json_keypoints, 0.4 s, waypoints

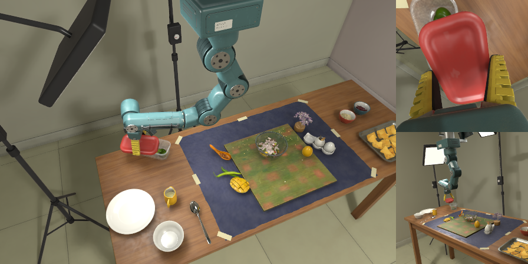R 132 293 111, 8 -2 -100, -87 48 -8, 87. Base. Camera -692 347 1070, 61 -25 -75, -38 -92 0
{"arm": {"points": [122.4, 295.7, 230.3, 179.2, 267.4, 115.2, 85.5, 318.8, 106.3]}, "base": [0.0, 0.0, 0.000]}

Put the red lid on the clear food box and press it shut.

{"arm": {"points": [122.8, 239.1, 218.5, 176.4, 202.2, 105.1, 97.8, 268.8, 93.7]}}
